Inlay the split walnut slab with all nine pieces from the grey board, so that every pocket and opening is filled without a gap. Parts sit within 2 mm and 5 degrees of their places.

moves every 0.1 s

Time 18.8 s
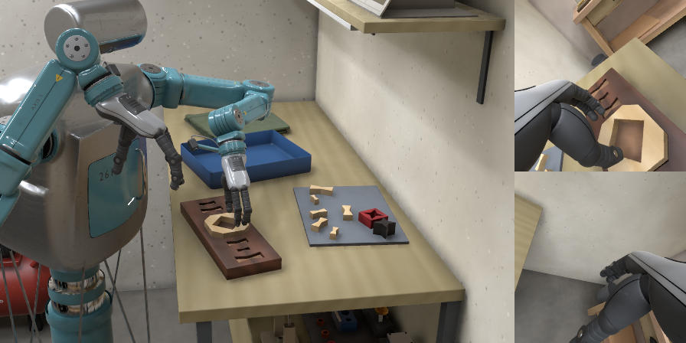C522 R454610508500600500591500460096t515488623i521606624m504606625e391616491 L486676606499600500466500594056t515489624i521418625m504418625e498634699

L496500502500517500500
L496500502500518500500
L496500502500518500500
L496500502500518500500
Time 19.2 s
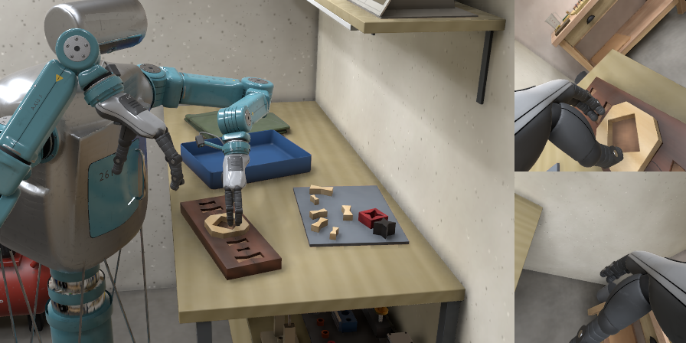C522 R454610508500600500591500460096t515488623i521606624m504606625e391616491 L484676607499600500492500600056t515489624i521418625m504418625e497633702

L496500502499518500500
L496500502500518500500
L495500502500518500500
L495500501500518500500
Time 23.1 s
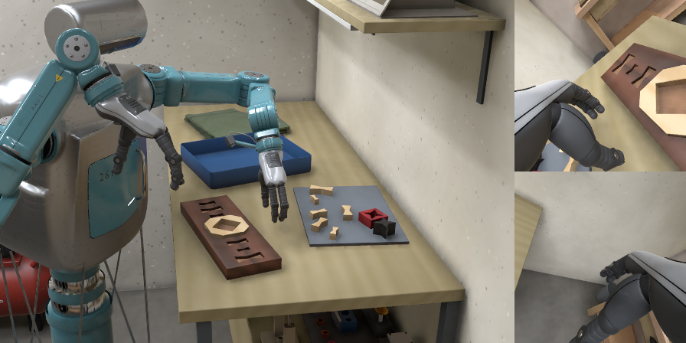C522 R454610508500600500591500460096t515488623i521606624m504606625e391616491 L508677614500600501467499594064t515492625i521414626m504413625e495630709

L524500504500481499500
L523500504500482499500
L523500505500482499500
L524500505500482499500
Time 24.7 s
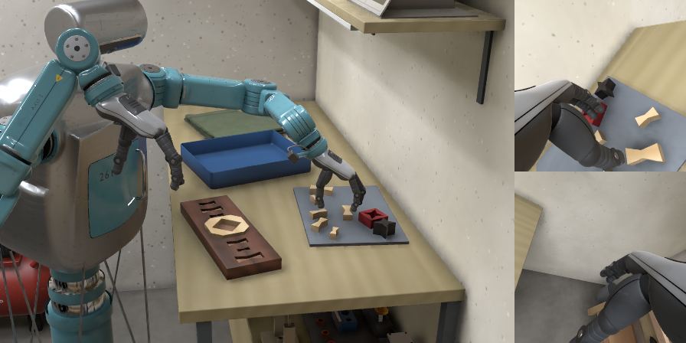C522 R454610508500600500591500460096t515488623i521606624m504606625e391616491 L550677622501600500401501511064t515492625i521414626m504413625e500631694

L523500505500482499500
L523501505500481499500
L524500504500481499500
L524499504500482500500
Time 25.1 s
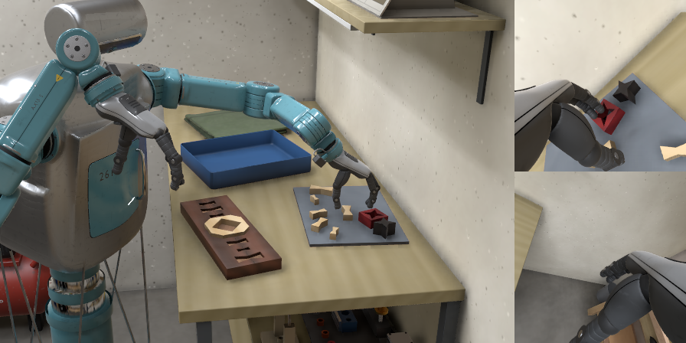C522 R454610508500600500591500460096t515488623i521606624m504606625e391616491 L560677624501600501401501483064t515492625i521414626m504413625e501631686

L524499505500482500500
L523500505500482499500
L520503504500484499500
L516504503500487499500
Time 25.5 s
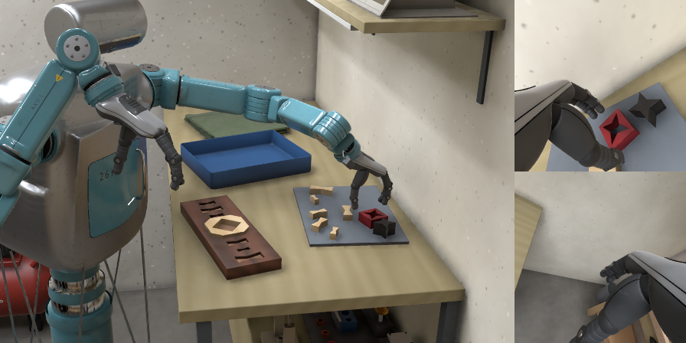C522 R454610508500600500591500460096t515488623i521606624m504606625e391616491 L569677626501600501409501459064t515492625i521414626m504413625e502631675

L509503502500493499500
hold
hold
hold
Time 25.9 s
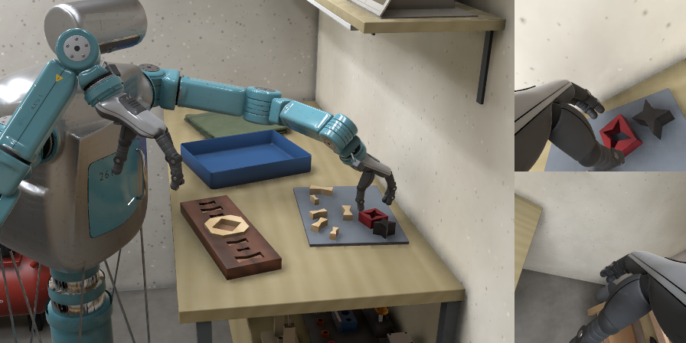C522 R454610508500600500591500460096t515488623i521606624m504606625e391616491 L571678627502600501412502453064t515492625i521414626m504413625e502631672

hold
L501508500
L501514500
L500516499
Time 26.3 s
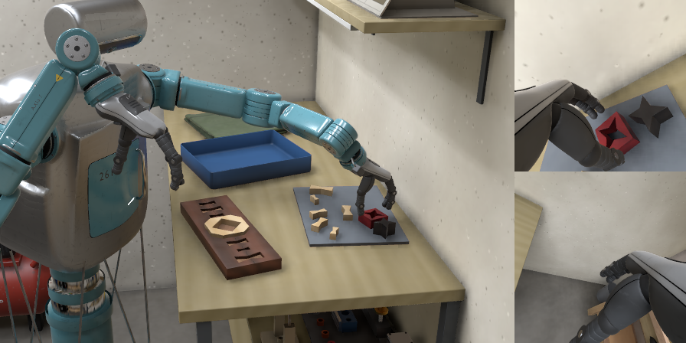C522 R454610508500600500591500460096t515488623i521606624m504606625e391616491 L572682627502600501412502453064t515492625i521414626m504413625e502632672

L499513499
L500508500
L500503500
hold
hold
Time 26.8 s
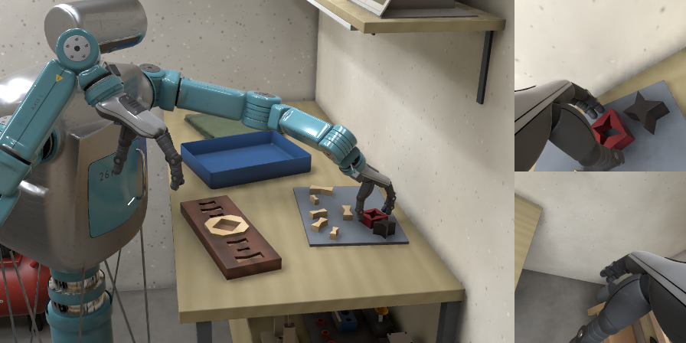C522 R454610508500600500591500460096t515488623i521606624m504606625e391616491 L572684626502600501412502453064t515492625i521414626m504413625e501634671

hold
Lt500495500i500505500m500506500
Lt500490500i500510500m500511500
Lt500489500i500511500m500512500
Lt500489500i500512500m500512500
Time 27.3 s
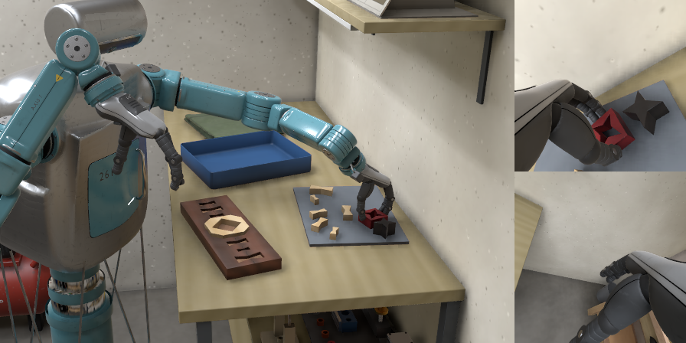C522 R454610508500600500591500460096t515488623i521606624m504606625e391616491 L572684626502600501412502453049t515486625i521422626m504422626e501634671

Lt500498499i500502499m500501499
Lt501489499i500505499m500502499
Lt501480496i499509498m500503498
Lt502478496i499512498m500506498
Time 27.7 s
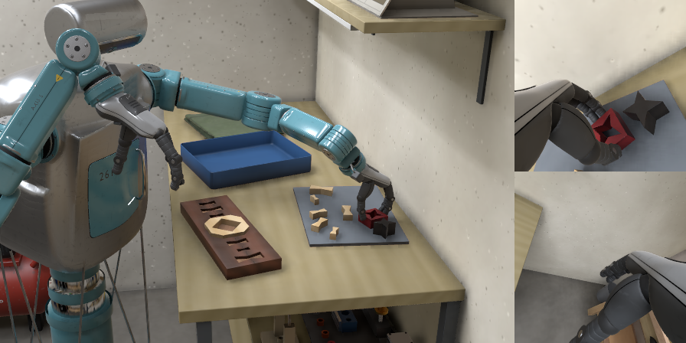C522 R454610508500600500591500460096t515488623i521606624m504606625e391616491 L572684626502600501412502453047t515484624i521423625m504422625e501634671

Lt501477496i499515498m500509498
Li500515497
Lt501479496
hold
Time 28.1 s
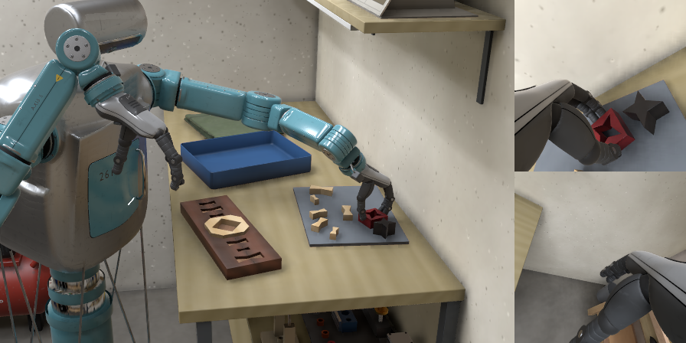C522 R454610508500600500591500460096t515488623i521606624m504606625e391616491 L572684626502600501412502453046t515485624i521424625m504423625e501634671

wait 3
L500498500
L500495500
L500488500500502500500e502491504
L498481500500505500500
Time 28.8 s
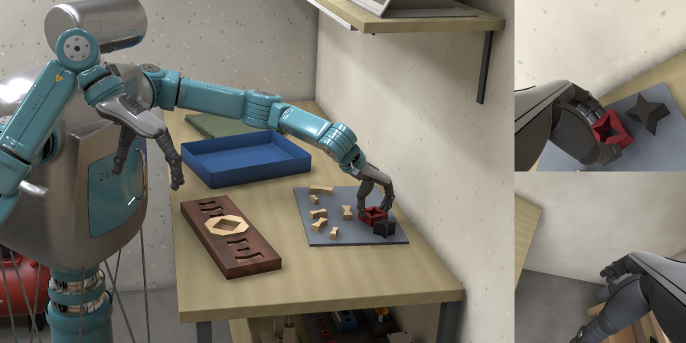C522 R454610508500600500591500460096t515488623i521606624m504606625e391616491 L571683626502600501411502454046t515485624i521424625m504423625e502632672

L493479499500511500500
L487481498500516500500
L482486496500519500500
L478490495500519501500
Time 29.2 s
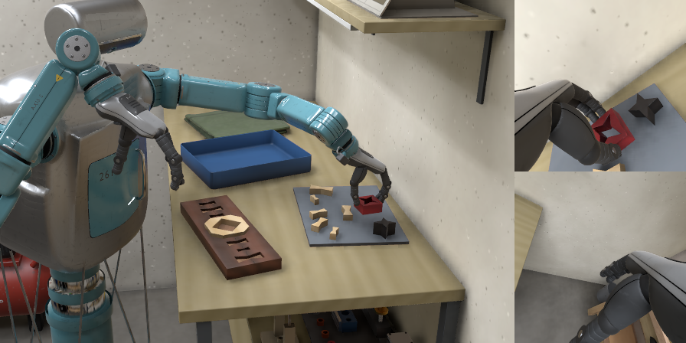C522 R454610508500600500591500460096t515488623i521606624m504606625e391616491 L568675626502600501405502470046t515485624i521424625m504423625e502630681

L476495495500519501500
L475497496500518500500
L474499496500518500500
L475500495500519501500e496499521
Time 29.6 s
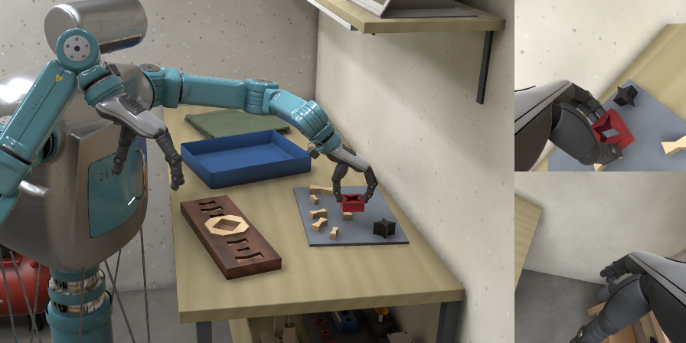C522 R454610508500600500591500460096t515488623i521606624m504606625e391616491 L556673623503600500400503500046t515485624i521424625m504423625e501630691

L475500495500519501500e496498519
L475500495500518501500e496498517
L475500495500518500500
L476500495500519500500
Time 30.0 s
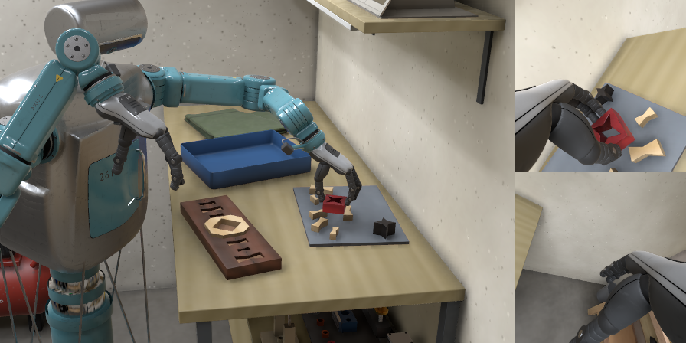C522 R454610508500600500591500460096t515488623i521606624m504606625e391616491 L547673621502600500403502524046t515485624i521424625m504423625e499629699

L476500495500519501500
L475500495500518501500
L475500495500518500500
L475500495500519500500
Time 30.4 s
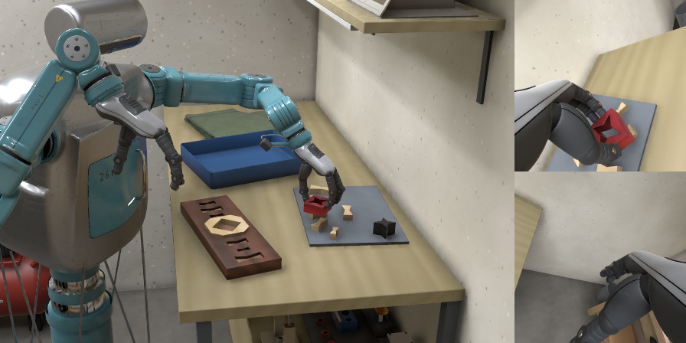C522 R454610508500600500591500460096t515488623i521606624m504606625e391616491 L535673619502600499415502553046t515485624i521424625m504423625e497630704

L475500495500519501500
L476500496500518501500
L476500495500518500500
L475500495500519500500
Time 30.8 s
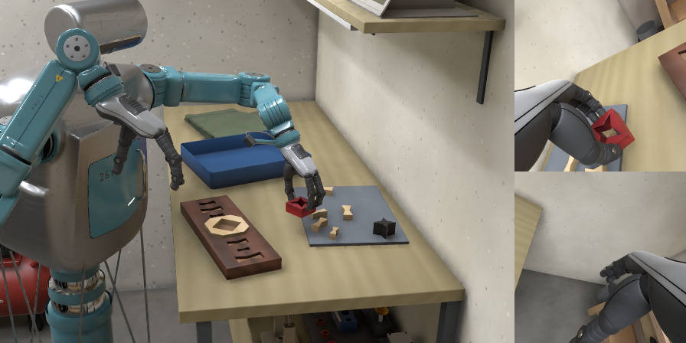C522 R454610508500600500591500460096t515488623i521606624m504606625e391616491 L524673617502600499432502574046t515485624i521424625m504423625e495630708

L475500495500519501500e498496506
L475500495500518501500
L475500495500518500500
L476500495500518500500
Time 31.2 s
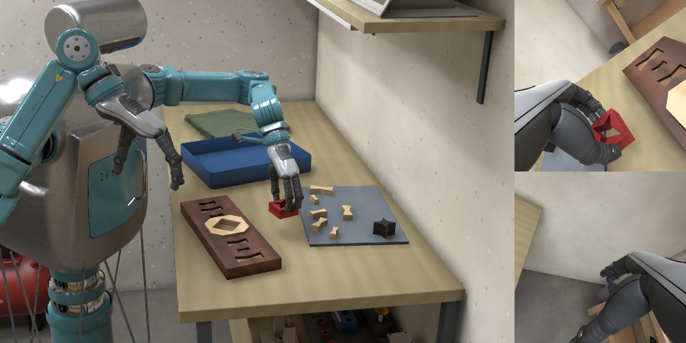C522 R454610508500600500591500460096t515488623i521606624m504606625e391616491 L514673615501600499455502589046t515485624i521424625m504423625e495629709

L476500496500519501500
L475500495500519501500
L475500495500518500500
L475499495500518500500
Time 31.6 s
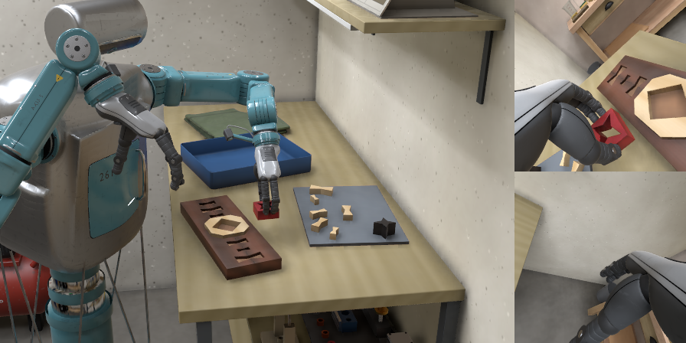C522 R454610508500600500591500460096t515488623i521606624m504606625e391616491 L504673613501600499478502597046t515485624i521424625m504423625e495629709

L476499495500519501500
L475500495500519501500
L475500495500519500500
L475500495500518500500
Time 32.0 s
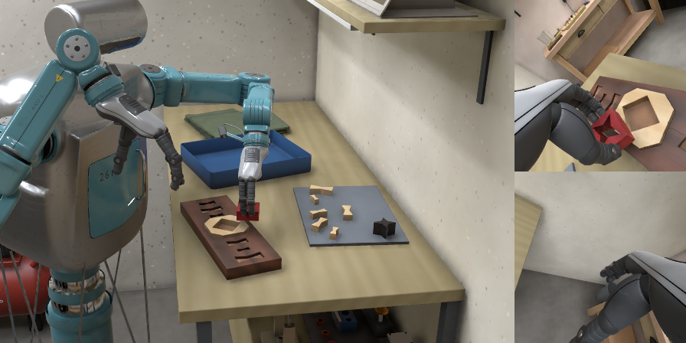C522 R454610508500600500591500460096t515488623i521606624m504606625e391616491 L494673611500600498505502600046t515485624i521424625m504423625e496630707

L475500495500518500500e504499490
L476501495500518500500e504500489
L481506496500515500500e503503490
L486511497500512501500
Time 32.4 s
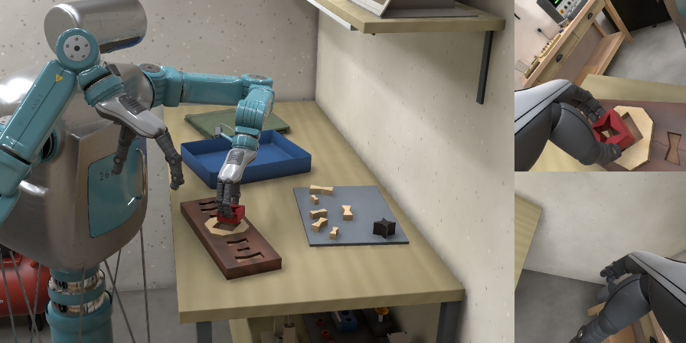C522 R454610508500600500591500460096t515488623i521606624m504606625e391616491 L483674608500600498533502594046t515485624i521424625m504423625e497631702

L493510499
L498506499500502500500
hold
hold
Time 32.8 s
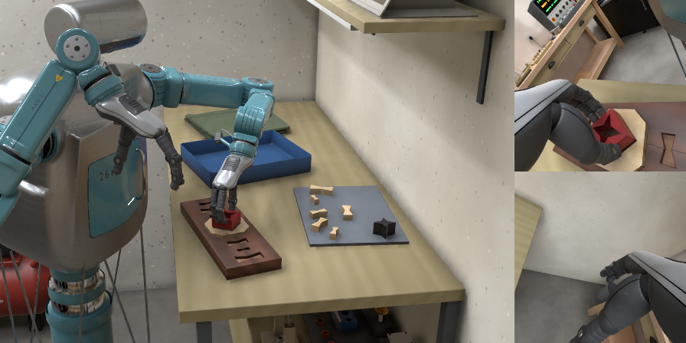C522 R454610508500600500591500460096t515488623i521606624m504606625e391616491 L481677608500600498538502592046t515485624i521424625m504423625e497632701

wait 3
L500500501
L500500501499500500500
hold
hold
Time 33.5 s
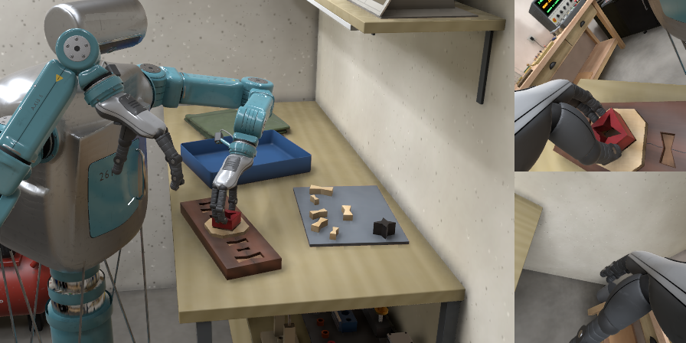C522 R454610508500600500591500460096t515488623i521606624m504606625e391616491 L481677608500600498538502592046t515485624i521424625m504423625e497633702

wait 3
L500501500
L500502500
L500503500
hold
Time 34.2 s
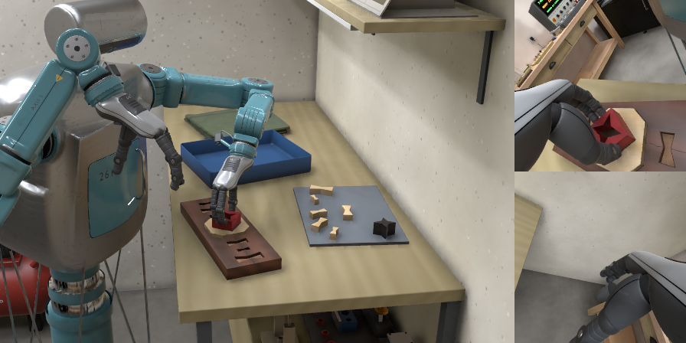C522 R454610508500600500591500460096t515488623i521606624m504606625e391616491 L481677608500600498538502592046t515485624i521424625m504423625e497633702

L500503500
L500503500
L500503500
hold
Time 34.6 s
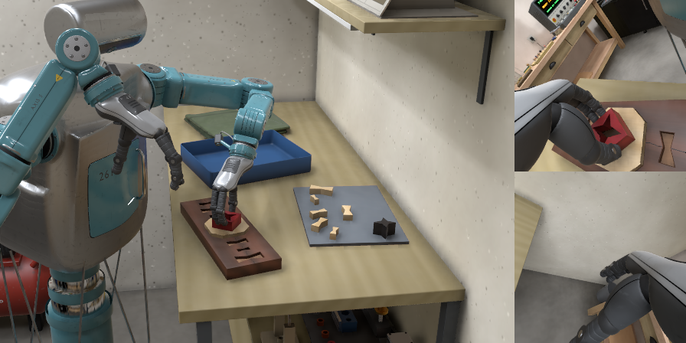C522 R454610508500600500591500460096t515488623i521606624m504606625e391616491 L481678608500600497538503592046t515485624i521424625m504423625e497633702

hold
L500501500t502483498i499510499m500506499
L500500500t500494500i500503500m500502500
Lt500501500i500499500m500499500
L500500500t500501500i500499500m500499500
Lt500501500i500498500m500498500
L500499500t500502500i500498500m500498500
L500496500t500505500i500494500m500494500
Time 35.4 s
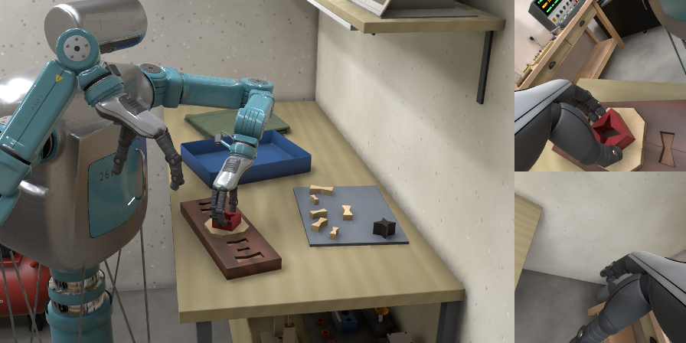C522 R454610508500600500591500460096t515488623i521606624m504606625e391616491 L481678608499600498538502592052t515488625i521421625m504421626e497633702

L500493500t500506500i500493500m500493500
L501492500t500504500
L501493500
L500496500
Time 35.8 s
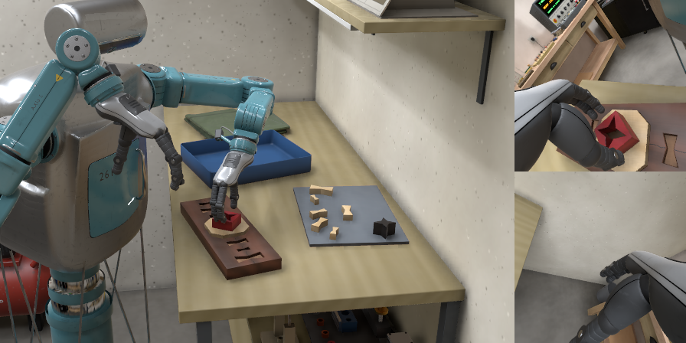C522 R454610508500600500591500460096t515488623i521606624m504606625e391616491 L481674608500600497538502592063t515493625i521415625m504414625e497632702

hold
hold
hold
L500500500501500500500t501495500i500505500m500506500
L500500500503500499500t501489500i500511500m500511500
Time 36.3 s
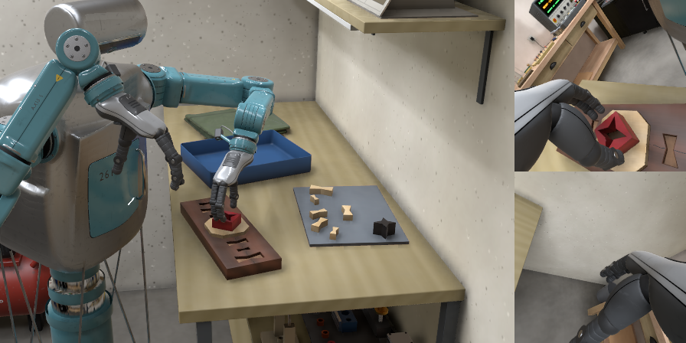C522 R454610508500600500591500460096t515488623i521606624m504606625e391616491 L481674608500600499538501592058t515491625i521417625m504417626e497632701

L500502500t500488500i500512500m500512500
L500504501t500489500i500506500m500506500
L500506501t500497500i500505500m500505500
L500508502t500497500m500501500
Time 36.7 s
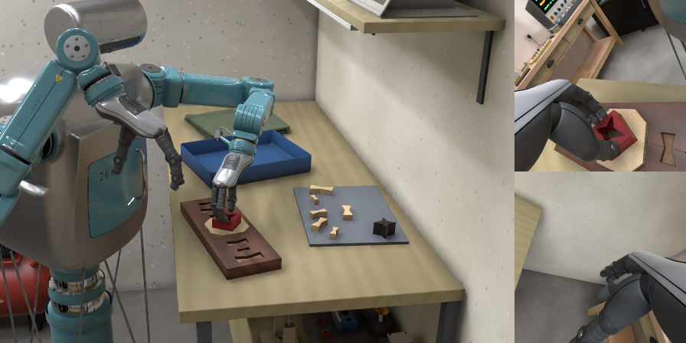C522 R454610508500600500591500460096t515488623i521606624m504606625e391616491 L481676608500600500539500592038t515480625i521427626m504426626e498632701

L500510502t500499499m500502499
L500513502t501491498i499506499m500504499
L501515502t501484496i499511497m500507498
L501516502502500501500t502480496i499513497
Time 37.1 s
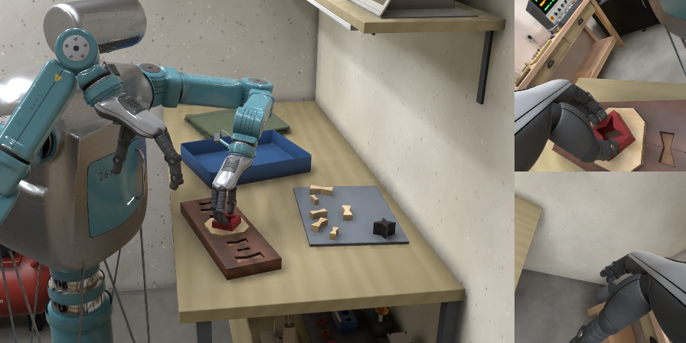C522 R454610508500600500591500460096t515488623i521606624m504606625e391616491 L481678608501600499538501592036t515478624i521429625m504426625e497633701

L501515502m500508498
hold
hold
L501517504t501483496i500510498m500507499
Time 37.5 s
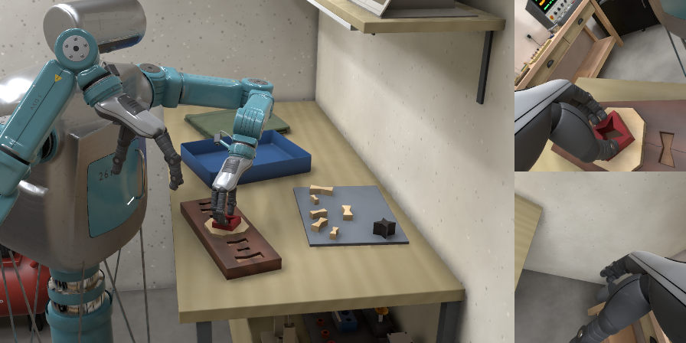C522 R454610508500600500591500460096t515488623i521606624m504606625e391616491 L481678608500600499538500592035t515478624i521429625m504426625e497633701

L501521505502500500500t501484496m500506499
L501521505
L501517504t501485497i500510498
hold
Lt502484497i500511498m500507499
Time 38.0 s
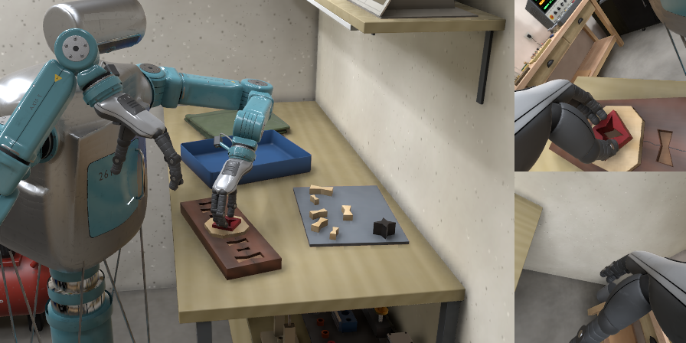C522 R454610508500600500591500460096t515488623i521606624m504606625e391616491 L481679608501600499538501592036t515478624i521429625m504426625e497634701

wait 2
L501505502t502485497i500510498
L500495500t501492499i500505499m500504499
L500491499t500501500i500499500m500501500
L500490500t500503500i500498500m501500500e502491498
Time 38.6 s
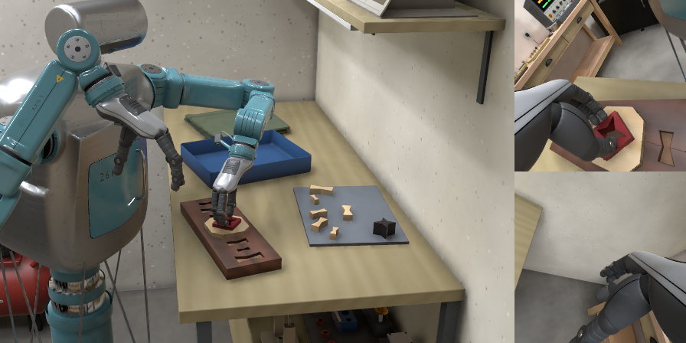C522 R454610508500600500591500460096t515488623i521606624m504606625e391616491 L481678608500600501538499592029t516473623i521431625m504428625e498633700

L500494500i500495501m500498501
hold
hold
hold
hold
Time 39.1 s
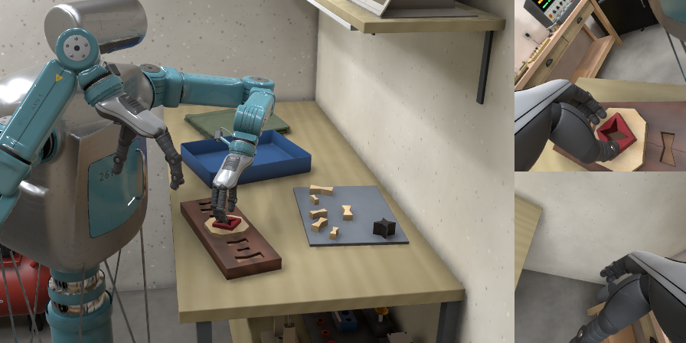C522 R454610508500600500591500460096t515488623i521606624m504606625e391616491 L481676608500600501538499592039t515480624i521426625m504426626e498631700

Lt500504501i500495501m500504498
Lt500513502i498485502m501518487
Lt500524501i496477500m501528469
Lt500526498i495475497m502523460
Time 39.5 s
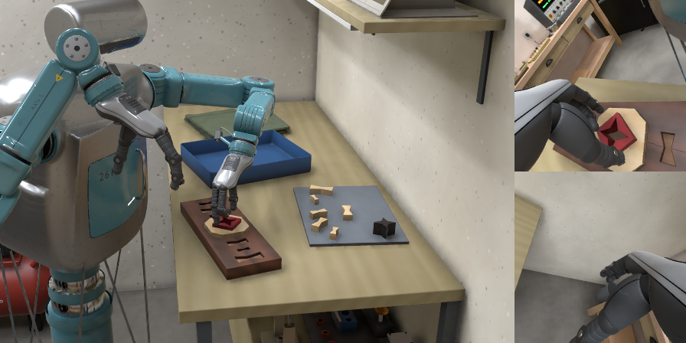C522 R454610508500600500591500460096t515488623i521606624m504606625e391616491 L481676608500600501538499592049t515492626i519412627m505444612e498631700

Lt500520497i496483496m501513466
Lm501504479
Lm500501491
Lm500500495
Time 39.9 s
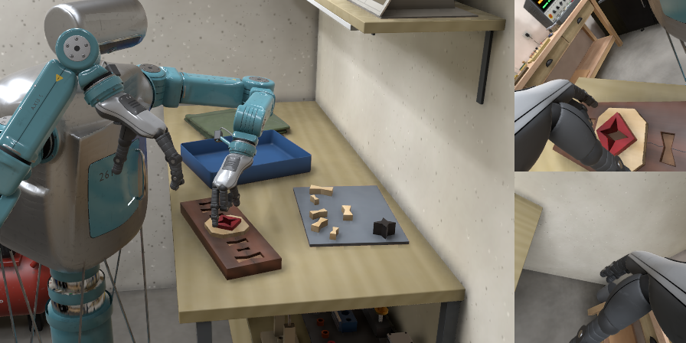C522 R454610508500600500591500460096t515488623i521606624m504606625e391616491 L481676608500600501538499592072t515512623i515395623m506456576e498631700

Li500499500
L503500500500498500500t500491502i500511502
L513500501500495500500t500485502i500517502
L526499501500491500500t500484501i500517501
L538499501500487500500t500489500i500512500
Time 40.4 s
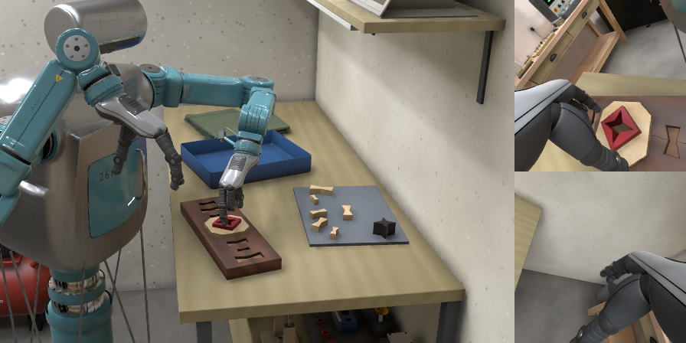C522 R454610508500600500591500460096t515488623i521606624m504606625e391616491 L485676608500600501534499594055t515502625i515408625m506456574e498631701

L546499501500484500500t500491499i500512500
L550500501499483500500t500489500i500513500
L551500502499482499500t500488500i500512500
L550500502500482499500t500488500i500505500
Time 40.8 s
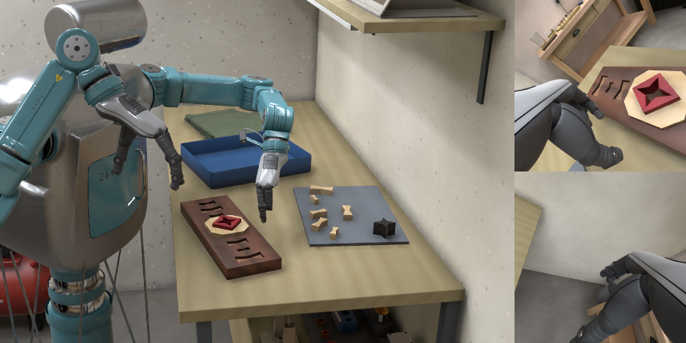C522 R454610508500600500591500460096t515488623i521606624m504606625e391616491 L504676609499600501511500599034t515489624i515423625m506456574e497631702

L550499501500482499500t500499500i500501500e502495496
L550500501499482499500t501496499i501507499m500500499e503495494
L551500501499482499500t500499500i500502500m501500500
L550500502499482500500t500496500m500500501
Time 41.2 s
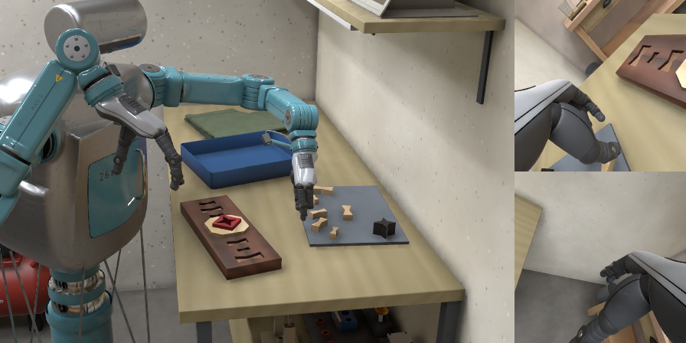C522 R454610508500600500591500460096t515488623i521606624m504606625e391616491 L526676610500600500485500599024t515482624i516429625m506456574e498630700

L550499501499482499500i500502500m500500501
L550499501500482499500t501489498i501511498m500500498
L551499501500482499500t500499500i499500500m500500499
L551500502500482499500m500500501
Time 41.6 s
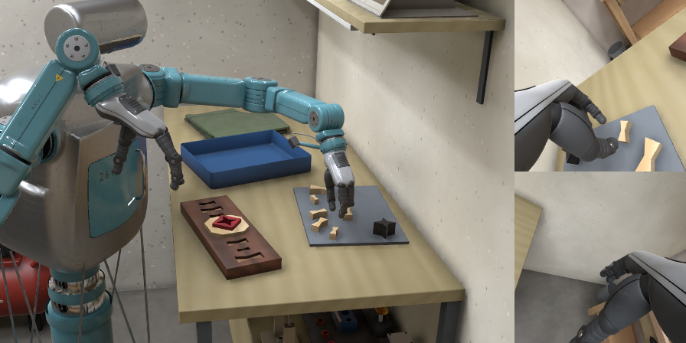C522 R454610508500600500591500460096t515488623i521606624m504606625e391616491 L550675610500600499457501590014t516475623i516435624m506457573e501629692

L550500501499483499500t499504501m500500501e505495474
L549500501499483499500i500497500m500500501
L545500501500484499500i500499500
L534502500500488499500
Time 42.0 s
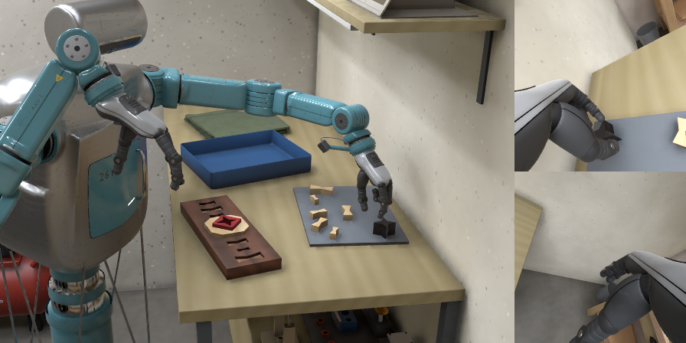C522 R454610508500600500591500460096t515488623i521606624m504606625e391616491 L570675611500600499436501577021t515478624i515429625m506457574e503628679

L521503500500492498500
L510502500
hold
L500500499500500500500
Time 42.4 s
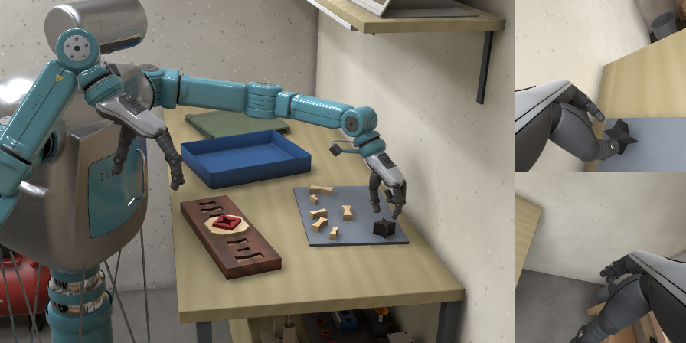C522 R454610508500600500591500460096t515488623i521606624m504606625e391616491 L576676611501600499431502572021t515479624i515429625m506457574e503628674

hold
hold
L500506500
L500513500
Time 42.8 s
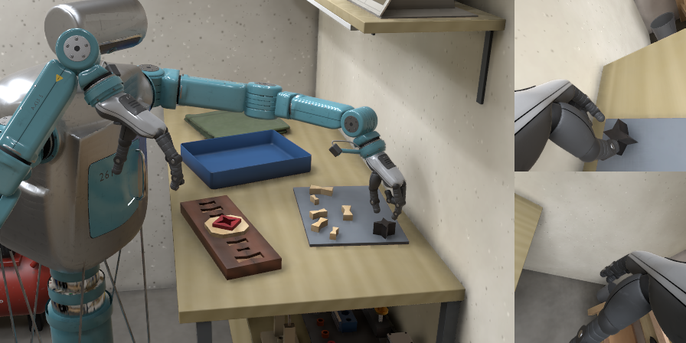C522 R454610508500600500591500460096t515488623i521606624m504606625e391616491 L576677611501600499431502572021t515479624i515429625m506457574e503628674

L500516500
L500514500
L500509500
hold
